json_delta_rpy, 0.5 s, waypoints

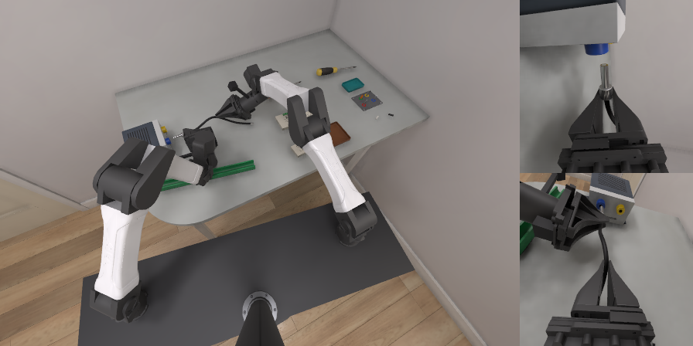R 588 -32 97, 2 85 -52, 98 10 19, 7. L 568 102 66, 97 10 -20, 20 6 98, 16. Camera 15 -18 687, 44 -13 -89, -29 -96 0

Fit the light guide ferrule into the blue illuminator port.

{"right": {"position": {"x": -1.0, "y": 3.1, "z": -3.3}, "rotation": {"roll": 0.1, "pitch": 0.4, "yaw": -0.1}, "grip": 0.07}, "left": {"position": {"x": -1.2, "y": 3.2, "z": -2.5}, "rotation": {"roll": -0.3, "pitch": 0.2, "yaw": 0.3}, "grip": 0.08}}
